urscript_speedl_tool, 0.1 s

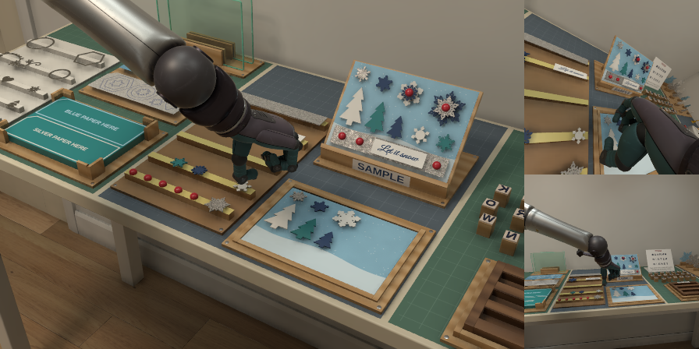R -2 590 824, 3 100 2, 89 -3 46, 17, tips 17 24 106, 17 69 107, 6 43 74, -10 40 66, -21 40 59. Base. Camera 644, -1 58 81, 100 2 0

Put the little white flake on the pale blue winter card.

speedl(in_tool([0.057, -0.035, 0.020, 0.00, 0.00, 0.00]), a=5)
rq_move(209)
set_thumb([0.000, 0.000, 0.000])
set_index([0.000, 0.000, 0.000])
set_middle([0.000, 0.000, 0.000])
set_ring([0.000, 0.000, 0.000])
set_little([0.000, 0.000, 0.000])
set_base([0.000, 0.000, 0.00])
